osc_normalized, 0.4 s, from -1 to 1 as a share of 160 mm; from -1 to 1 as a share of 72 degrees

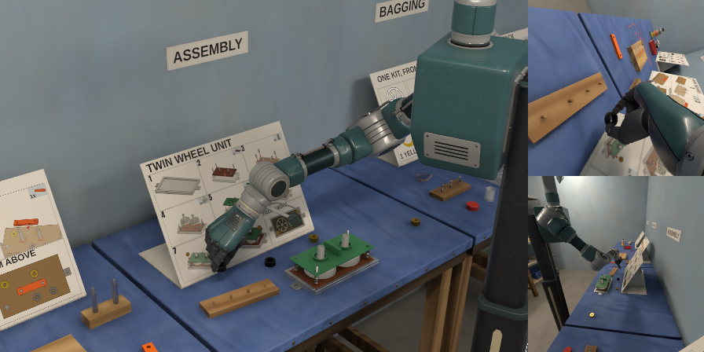R 508 149 66, 36 -4 -93, 12 99 0, 12, tips 15 28 125, 15 65 125, 7 45 65, -10 41 58, -21 41 53. Base. Camera -258 1300 980, 44 -78 -45, -87 -50 1

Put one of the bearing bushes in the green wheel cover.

[-0.468, -0.429, 0.222, -0.002, 0.002, 0.264, 1.00, 0.000, 0.000, 0.000, 0.000, 0.000, 0.000, 0.000, 0.000, 0.000, 0.000, 0.000, 0.000, 0.000, 0.000, 0.000, 0.000, 0.000, 0.000]
